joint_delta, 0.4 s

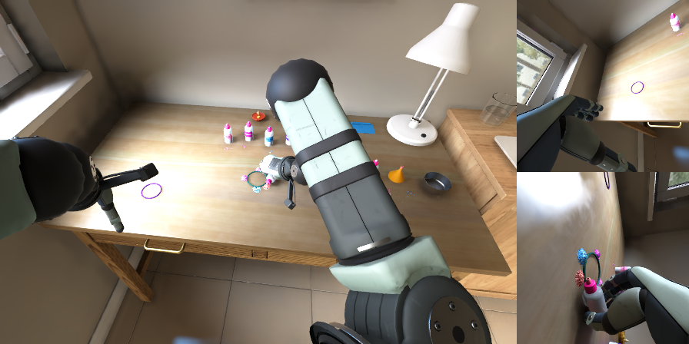R joints 117 13 -36 107 -43 39 -60, 514 -426 17, 29 -42 -86, 91 40 12, 25, tips 12 19 105, 17 56 106, 3 57 106, -10 55 102. L joints 152 -4 49 105 43 -14 16, 488 -14 235, 0 0 -100, -100 0 0, 81, tips 13 10 103, 18 -89 104, 3 -89 105, -11 -90 102. Torso joints 633. Camera 116 -51 616, 53 -42 -74, -62 -78 0

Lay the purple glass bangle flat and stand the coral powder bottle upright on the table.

R517495492510497491500484t501513497i500494498m500497499r500496500 L500500500501500500500500
